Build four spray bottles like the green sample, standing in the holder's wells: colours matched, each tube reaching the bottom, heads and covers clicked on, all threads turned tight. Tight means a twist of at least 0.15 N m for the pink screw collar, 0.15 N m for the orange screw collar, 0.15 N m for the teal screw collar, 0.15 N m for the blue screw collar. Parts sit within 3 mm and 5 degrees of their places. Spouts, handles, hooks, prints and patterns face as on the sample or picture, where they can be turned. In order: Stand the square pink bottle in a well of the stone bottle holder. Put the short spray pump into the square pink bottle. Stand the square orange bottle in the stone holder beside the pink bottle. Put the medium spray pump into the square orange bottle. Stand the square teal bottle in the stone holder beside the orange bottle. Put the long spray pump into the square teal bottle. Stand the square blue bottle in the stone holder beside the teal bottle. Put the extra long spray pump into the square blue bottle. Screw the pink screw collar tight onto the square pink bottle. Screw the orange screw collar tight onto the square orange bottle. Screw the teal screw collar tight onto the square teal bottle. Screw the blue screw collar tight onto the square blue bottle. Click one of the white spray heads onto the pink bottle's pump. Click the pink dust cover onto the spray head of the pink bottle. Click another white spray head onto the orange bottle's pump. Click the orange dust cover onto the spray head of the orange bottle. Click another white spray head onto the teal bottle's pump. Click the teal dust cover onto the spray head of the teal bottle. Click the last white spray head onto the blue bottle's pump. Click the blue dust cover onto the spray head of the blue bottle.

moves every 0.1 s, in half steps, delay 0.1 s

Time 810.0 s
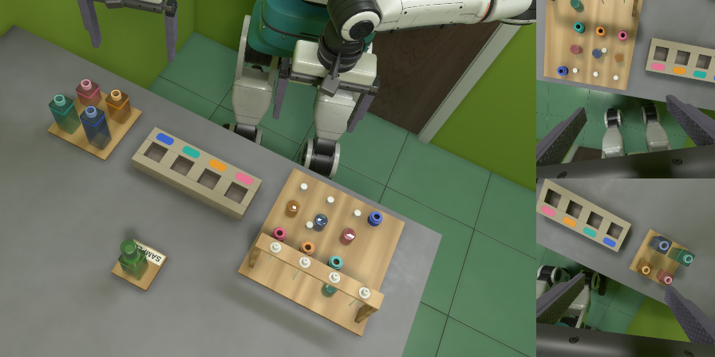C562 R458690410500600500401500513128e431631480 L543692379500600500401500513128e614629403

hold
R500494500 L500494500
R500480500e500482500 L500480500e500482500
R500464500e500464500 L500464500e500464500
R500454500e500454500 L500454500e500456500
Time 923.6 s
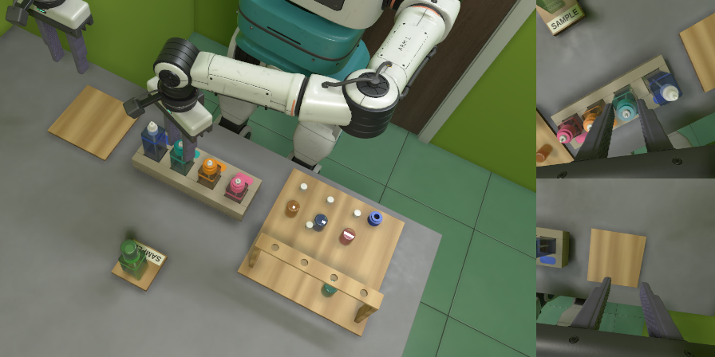C562 R424709415500600500410500544047e412656487 L481726379500600500419500559037e554653362

L500500500500406500500e502492500
L500500500500406500500
L500500502500406500500
L500500500500406500500
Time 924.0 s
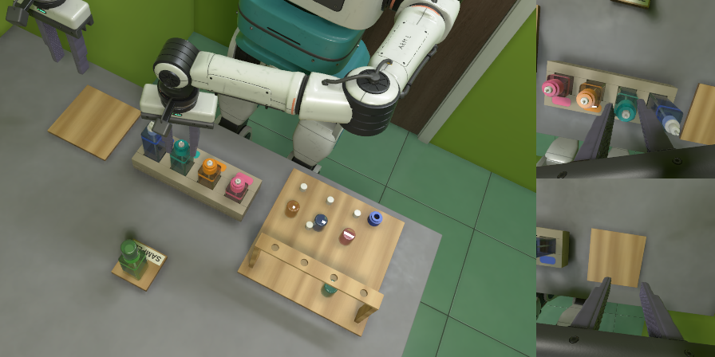C562 R424709415500600500410500544047e412656487 L481726379500600500400500501037e554652362

L500500500500406500500
L500500500500404500500
L500500500500426500500
L500500500500466502500
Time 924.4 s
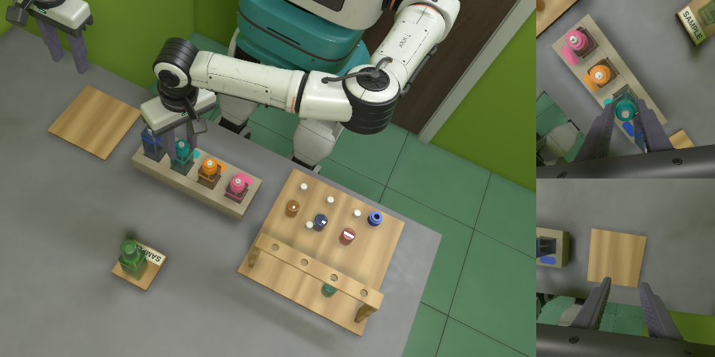C562 R424709415500600500410500544047e412656487 L481726379500600500429500429037e554650362

hold
L500500500500500500500
L500500500500500500484
hold
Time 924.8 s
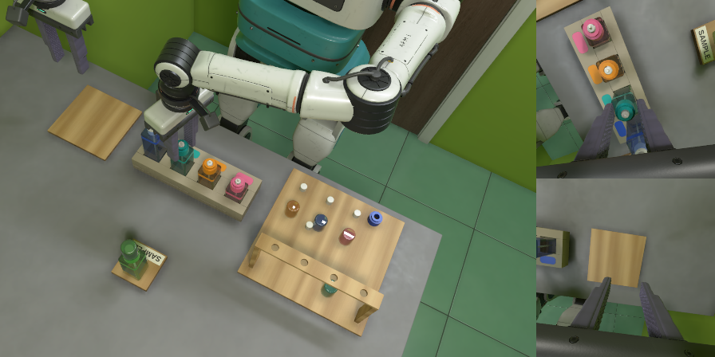C562 R424709415500600500410500544047e412656487 L481726379500600500435500424037e554650362

hold
hold
hold
hold
L500500500500522498500
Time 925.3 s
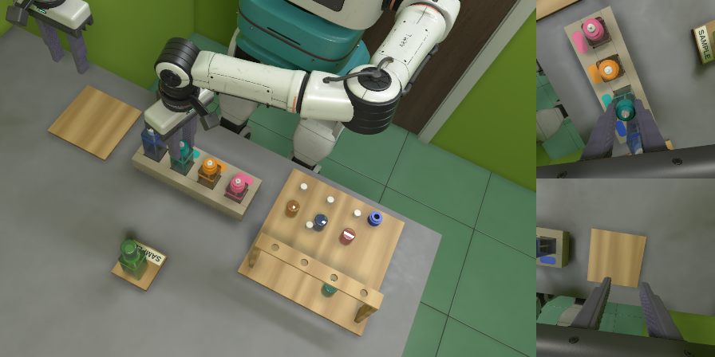C562 R424709415500600500410500544047e412656487 L481726379499600500435499424029e555650362

L500500500500562498490
L502500500500588500500
L502500500500596500500
L502500500500598498500
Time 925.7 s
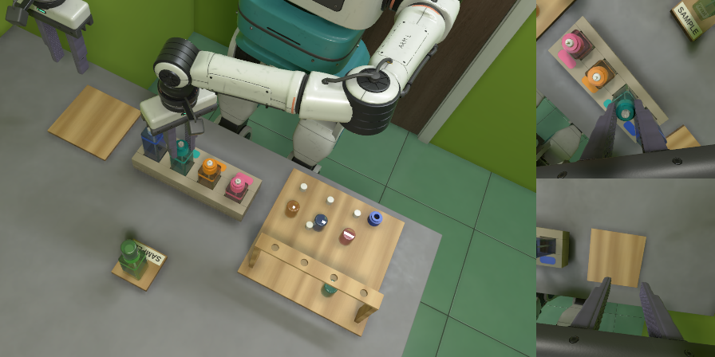C562 R424709415500600500410500544047e412656487 L481726379499600500407499463029e555652362

L500500500500598498500e498500502
L502500500500598498500
L502500500498598500500
L502500498498598500500
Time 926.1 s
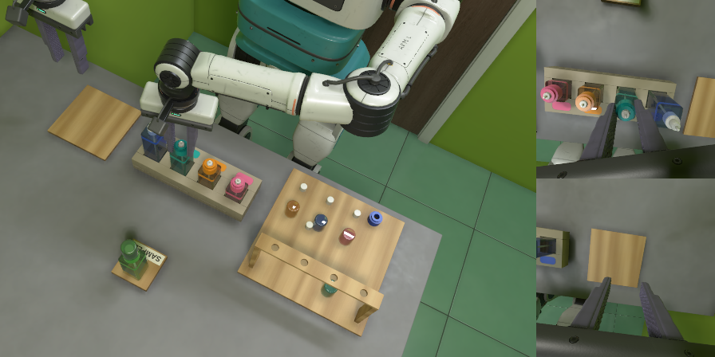C562 R424709415500600500410500544047e412656487 L481726379499600500407499535029e555652362

L500500500500600498500
L500500500500600498500
L502500500498602500500
L502500500498578502500
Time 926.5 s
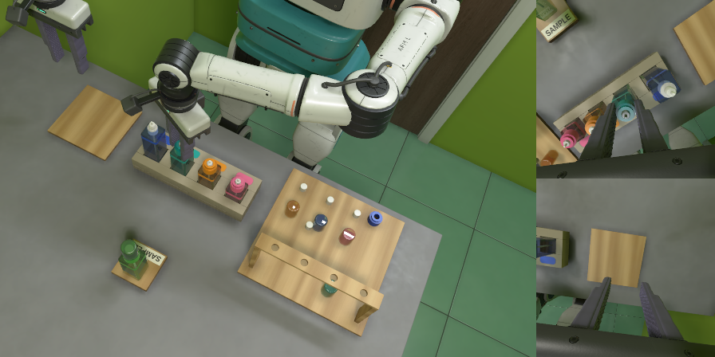C562 R424709415500600500410500544047e412656487 L481726379500600501446500584029e554653362

L500500498500540500500
hold
hold
hold
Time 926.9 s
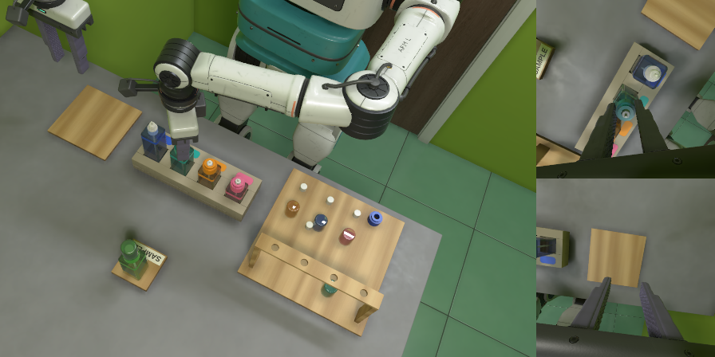C562 R424709415500600500410500544047e412656487 L481726379500600501478499598029e555654362

L500500500498494500500
L500500500498488500510
L500500498500490500508
hold
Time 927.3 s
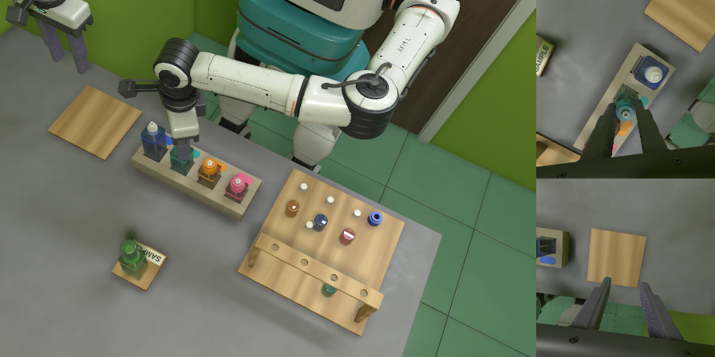C562 R424709415500600500410500544047e412656487 L481726379500600500473500596029e554654362

L500500500
hold
hold
L500498500
L500486500
